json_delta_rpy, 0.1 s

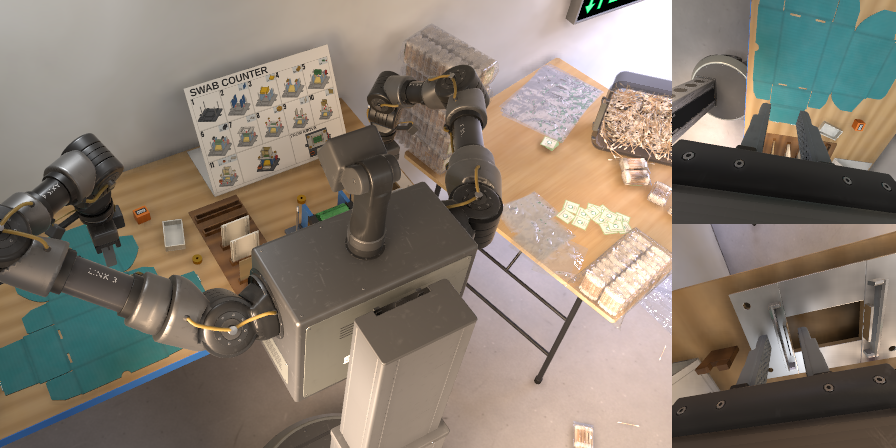R 588 -410 33, 0 0 -100, -100 -1 0, 34. L 410 370 312, 0 0 -100, 100 -3 0, 32. Base. Camera -602 486 1557, 54 -35 -77, -49 -87 5

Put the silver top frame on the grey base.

{"right": {"rotation": {"roll": 0.0, "pitch": 0.0, "yaw": -0.2}, "grip": 0.00}}
